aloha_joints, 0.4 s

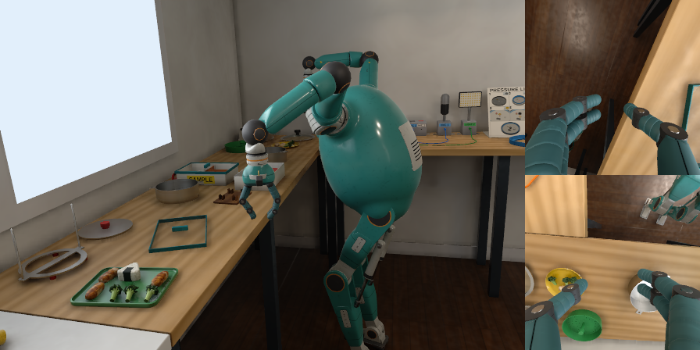R joints 21 127 9 107 -54 83 95, 398 -390 243, 8 3 -100, -34 94 0, 70, tips 0 -44 146, 12 43 147, -12 43 147. L joints 79 147 -109 92 -55 62 -23, 72 710 84, -1 0 -100, 88 48 -1, 31, tips 0 25 146, 12 -24 147, -12 -24 146. Torso joints 436. Base. Camera -522 1711 507, 49 -84 -26, -87 -49 -7
[1.381, 2.560, -1.904, 1.604, -0.957, 1.081, -0.395, 0.25, 0.000, 0.025, 0.146, 0.012, -0.024, 0.147, -0.012, -0.024, 0.146, 0.365, 2.211, 0.149, 1.867, -0.937, 1.451, 1.655, 0.55, 0.000, -0.044, 0.146, 0.012, 0.043, 0.147, -0.012, 0.043, 0.147, 0.436, 0.000, 0.000, 0.000]

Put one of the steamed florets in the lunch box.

[1.381, 2.562, -1.903, 1.606, -0.958, 1.081, -0.394, 0.25, 0.000, 0.025, 0.146, 0.012, -0.024, 0.147, -0.012, -0.024, 0.146, 0.367, 2.209, 0.147, 1.866, -0.938, 1.452, 1.654, 0.55, 0.000, -0.044, 0.146, 0.012, 0.043, 0.147, -0.012, 0.043, 0.147, 0.436, -0.004, 0.039, -0.020]
